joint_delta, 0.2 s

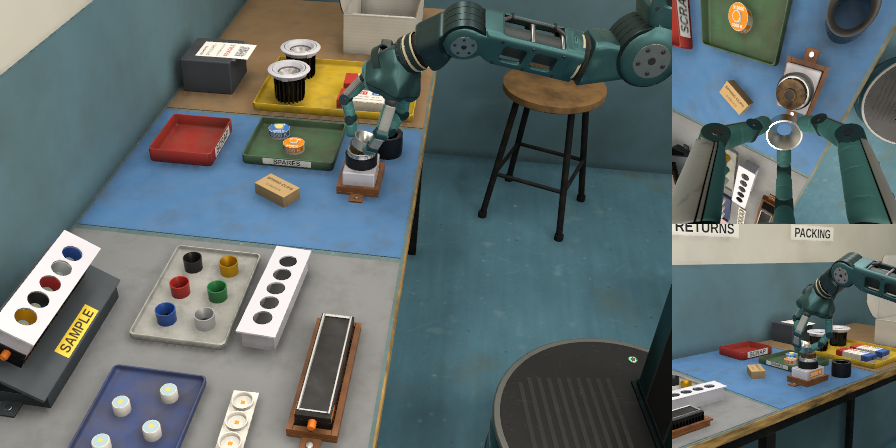R joints 0 6 97 -21 -49 -148, 548 -34 114, 32 -2 -95, -87 40 -31, 37, tips 0 -26 152, 23 13 152, -24 14 152. Torso joints 788. Base. Camera 574 1070 736, 2 -81 -59, -100 -2 0

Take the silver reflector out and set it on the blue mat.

R451494470487516523485t500509497i488494495m512492495
